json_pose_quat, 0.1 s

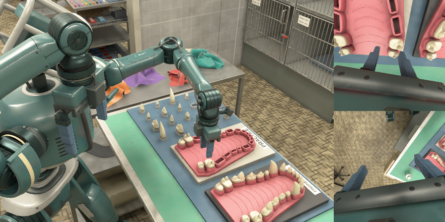R 300 -186 477, 0 0 -100, 0 100 0, 110. L 453 253 112, 0 0 -100, 60 -80 0, 43. Base. Camera 654 -656 910, -29 77 -57, 94 35 -1
{"right": {"position": [0.300, -0.186, 0.477], "rotation": [0.000, 0.000, -1.000, 0.000], "gripper": 0.110}, "left": {"position": [0.453, 0.253, 0.112], "rotation": [0.001, 0.949, 0.316, -0.003], "gripper": 0.043}, "base": [0.000, 0.000, 0.000]}

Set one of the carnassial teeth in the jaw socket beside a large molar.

{"right": {"position": [0.299, -0.186, 0.477]}, "left": {"position": [0.406, 0.284, 0.117], "rotation": [0.001, 0.980, 0.198, -0.003]}}
